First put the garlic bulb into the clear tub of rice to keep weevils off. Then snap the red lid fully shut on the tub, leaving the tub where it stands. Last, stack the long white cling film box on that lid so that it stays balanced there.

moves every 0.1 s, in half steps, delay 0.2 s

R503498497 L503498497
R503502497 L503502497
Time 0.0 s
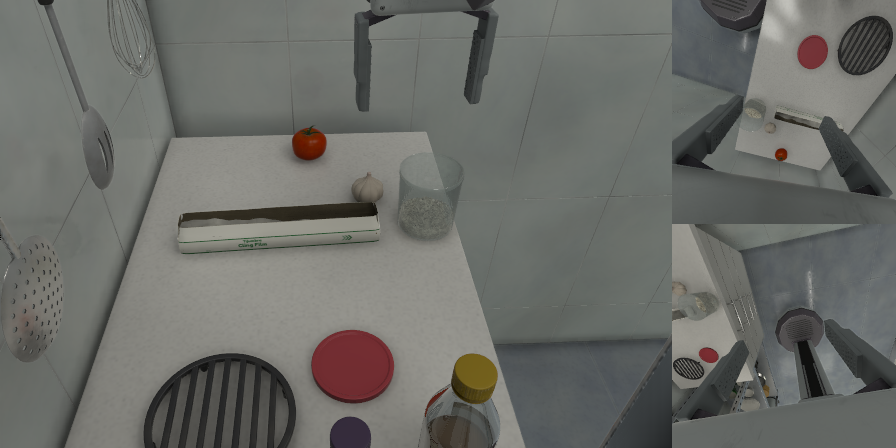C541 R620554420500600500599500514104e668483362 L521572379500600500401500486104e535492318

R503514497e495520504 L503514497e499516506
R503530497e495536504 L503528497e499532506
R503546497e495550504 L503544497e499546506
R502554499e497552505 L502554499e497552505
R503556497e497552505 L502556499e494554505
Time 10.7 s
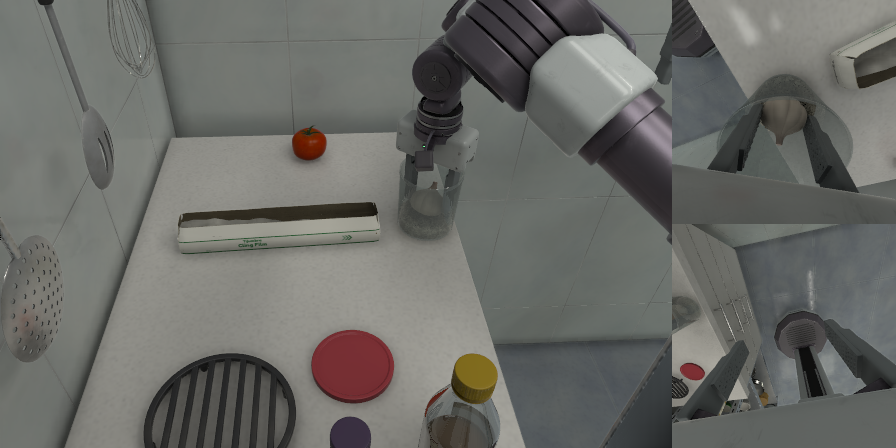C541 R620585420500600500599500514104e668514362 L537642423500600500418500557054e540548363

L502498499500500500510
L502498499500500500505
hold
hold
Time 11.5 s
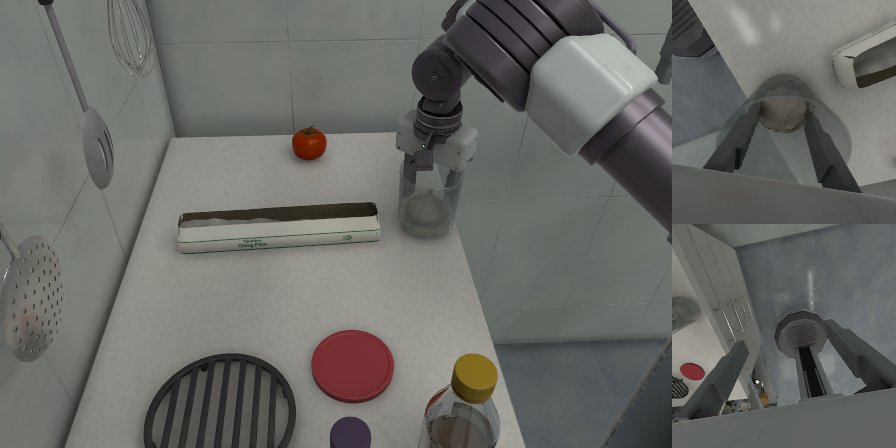C541 R620585420500600500599500514104e668515362 L536642423500600500418500557058e540548363

hold
hold
hold
hold
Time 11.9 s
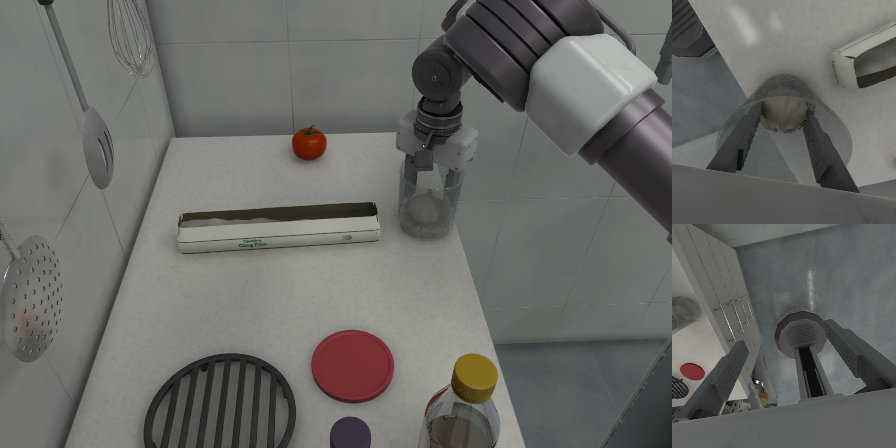C541 R620585420500600500599500514104e668515362 L537642423500600500418500557055e540548363

L502496499
L502492499
L502484499
L503474497
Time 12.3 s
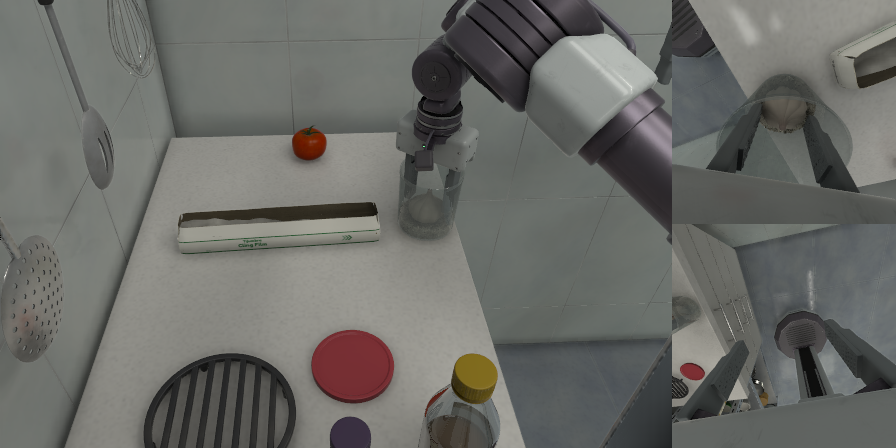C541 R620585420500600500599500514104e668515362 L537642423501600500418500557055e540548363

L503458497
L503444497503500500500
L503432497506500498500
L503426497511500494500
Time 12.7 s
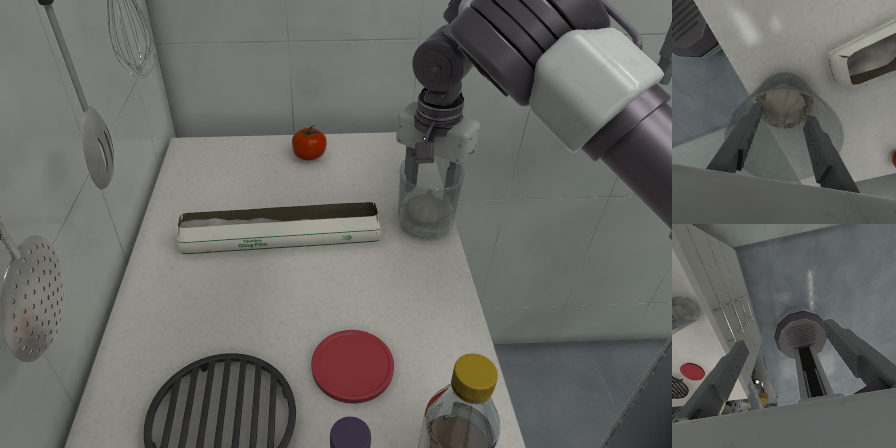C541 R620585420500600500599500514104e668515362 L537638423501600500418500557055e541546362

L500434497509500492500
L502448499509500492500
L502470499
L504486499
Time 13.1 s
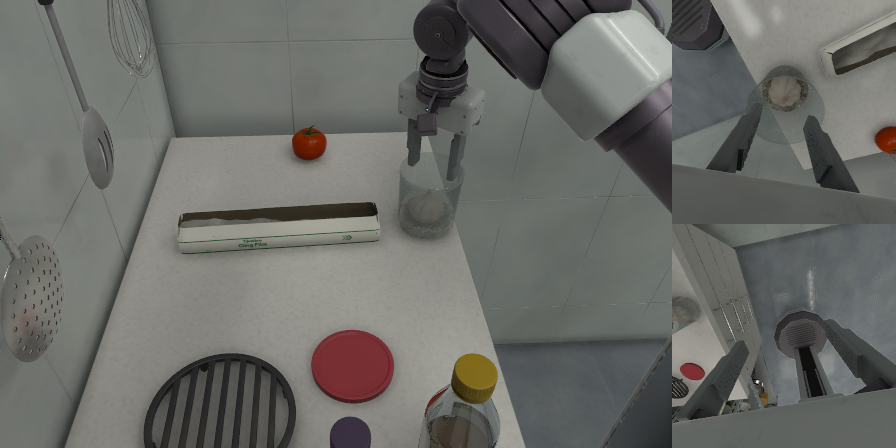C541 R620585420500600500599500514104e668515362 L537625423504600506418500557055e540539357

hold
hold
hold
hold
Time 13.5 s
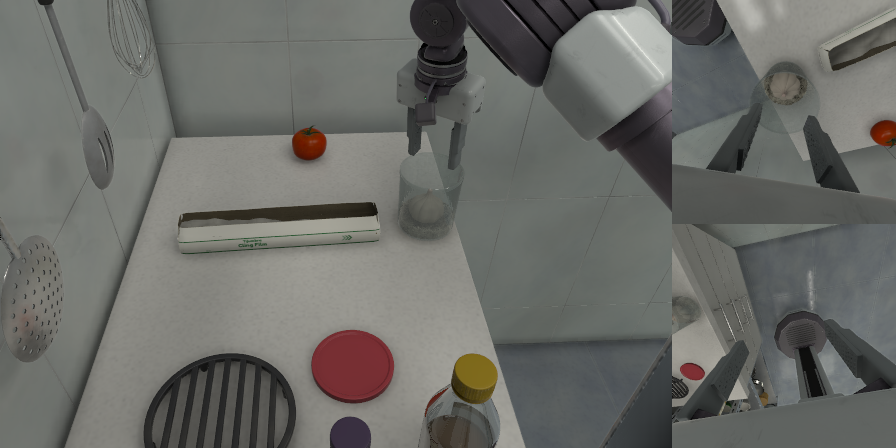C541 R620585420500600500599500514104e668515362 L537621423506600508418500557055e540538355

hold
hold
L500500497
hold
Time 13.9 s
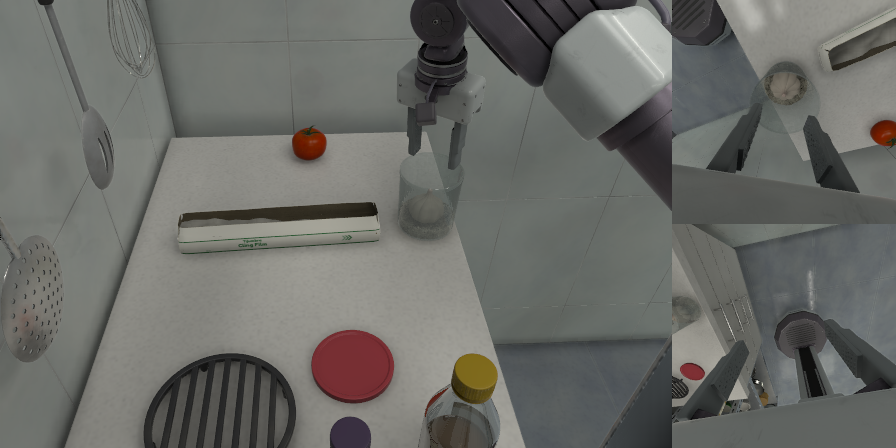C541 R620585420500600500599500514104e668515362 L537621423506600508418500557055e540538355

hold
hold
L503496497
hold
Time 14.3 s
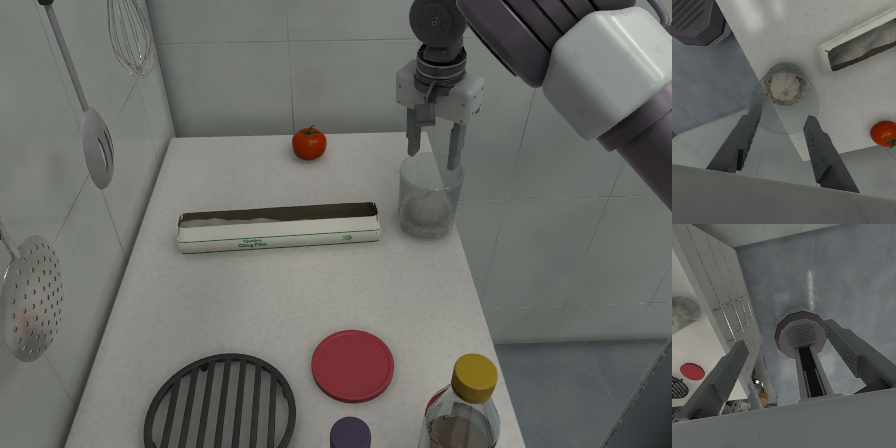C541 R620585420500600500599500514104e668515362 L536622423506600508418500557055e540538355

hold
hold
hold
hold
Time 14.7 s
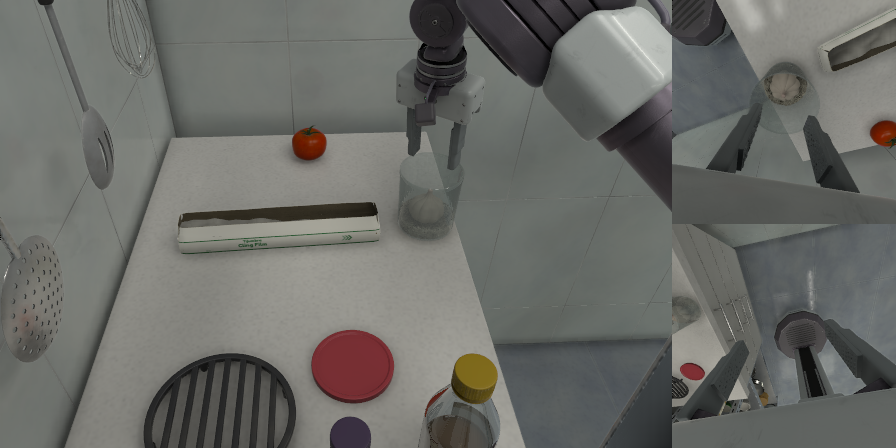C541 R620585420500600500599500514104e668515362 L537621423506600508418500557055e540538355

hold
hold
hold
hold
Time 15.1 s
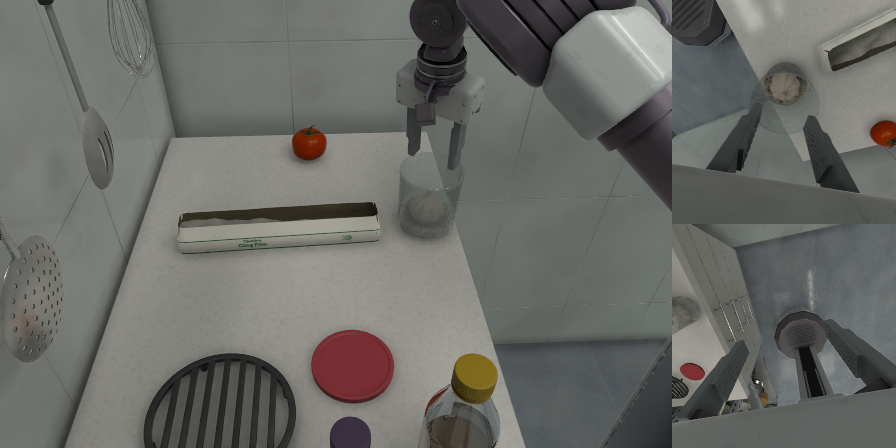C541 R620585420500600500599500514104e668515362 L536621423506600508418500557055e540538355

L490498482500506500540
L475496463498514501540
L456492440500524503540
L446490428498530504540
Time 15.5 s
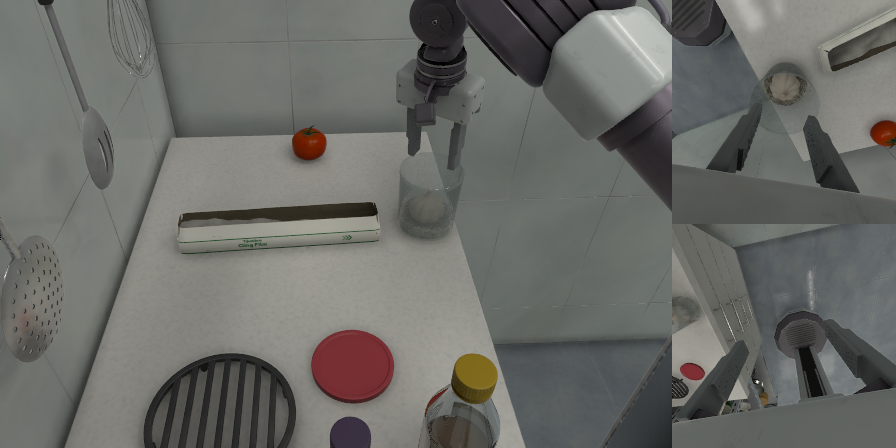C541 R620585420500600500599500514104e668515362 L536621422506600508419500558056e539538354

L441498419498534504532
L440510417497534505500
L439526418497536505500
L441540422497536505500
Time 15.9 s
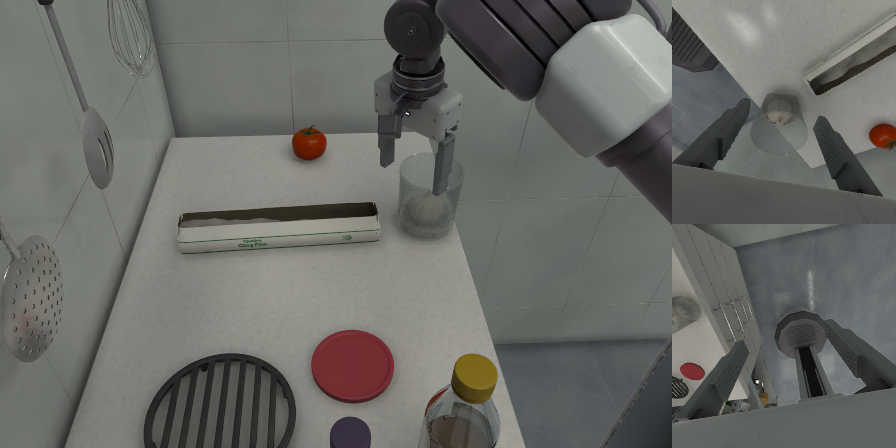C541 R620585420500600500599500514104e668515362 L526621410505600506431499572089e534536344

L444552425495536504500e461530459
L446558428497536505500
L446558431497534505500
L450554435497532505500
